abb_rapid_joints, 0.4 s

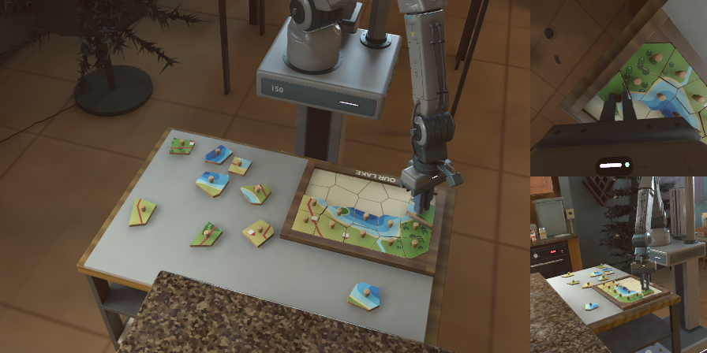R joints -50 43 -7 107 13 23 -16, 429 369 841, 8 10 -99, 76 -65 0, 11. Torso joints 544. Base. Camera 1380 305 1864, -66 -22 -72, -32 95 0
MoveAbsJ [-49.8,43.0,-6.5,107.3,13.0,23.1,-15.7], vmax, fine, tool0;
g_MoveTo 11.2;
Set_torso [543.5];
Set_base [0.0,0.0,0.0];

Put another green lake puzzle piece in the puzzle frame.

MoveAbsJ [-49.7,43.5,-6.4,107.2,13.1,22.8,-15.7], vmax, fine, tool0;
g_MoveTo 0.2;
Set_base [0.1,0.0,0.0];
